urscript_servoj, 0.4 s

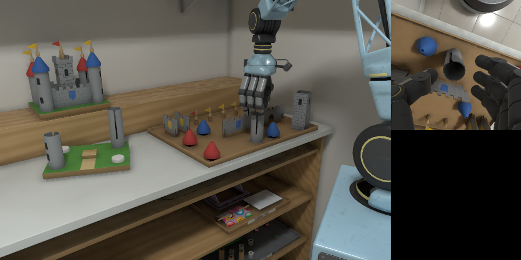R joints 26 13 -16 114 6 55 -128, 476 -343 146, 0 3 -100, 13 99 3, 60, tips 0 -43 176, 30 40 178, 0 41 178, -30 40 178. Torso joints 395. Camera 115 728 455, 47 -81 -34, -87 -50 -2
servoj([0.4522, 0.2228, -0.2842, 1.9947, 0.1061, 0.9540, -2.2321])
rq_move(154)
set_thumb([0.000, -0.043, 0.176])
set_index([0.030, 0.040, 0.178])
set_middle([0.000, 0.041, 0.178])
set_ring([-0.030, 0.040, 0.178])
set_torso([0.395])

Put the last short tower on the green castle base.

servoj([0.4511, 0.2394, -0.2826, 2.0040, 0.1070, 0.9210, -2.2227])
